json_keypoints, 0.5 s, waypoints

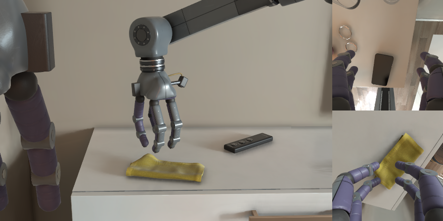R 482 -739 73, -7 6 -100, -47 88 9, 36, tips 22 -28 176, 22 27 176, -22 28 176, -22 -28 176. L 617 -13 276, 0 0 -100, 0 -100 0, 151, tips 22 88 176, 22 -88 176, -22 -88 176, -22 88 176. Camera 513 212 444, -5 -95 -29, -100 5 1
{"right": {"points": [490.5, -745.7, 192.9, 494.6, -763.1, 71.1, 468.6, -714.1, 75.9], "thumb": [21.8, -27.7, 175.6], "index": [22.1, 27.2, 175.7], "middle": [-22.1, 28.0, 176.3], "ring": [-22.1, -27.9, 176.2]}, "left": {"points": [616.5, -13.5, 396.0, 616.6, -99.0, 275.9, 616.6, 72.3, 276.1], "thumb": [22.1, 87.6, 175.9], "index": [22.1, -87.6, 175.9], "middle": [-22.1, -87.6, 175.9], "ring": [-22.1, 87.7, 175.9]}}

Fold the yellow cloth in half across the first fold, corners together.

{"right": {"points": [548.4, -733.8, 184.9, 553.8, -741.3, 61.9, 506.1, -712.9, 71.0], "thumb": [21.8, -27.7, 175.5], "index": [22.1, 27.6, 176.4], "middle": [-22.1, 27.9, 176.4], "ring": [-22.1, -28.5, 176.1]}, "left": {"points": [616.9, -13.3, 395.8, 616.9, -98.9, 275.8, 616.9, 72.4, 275.9]}}
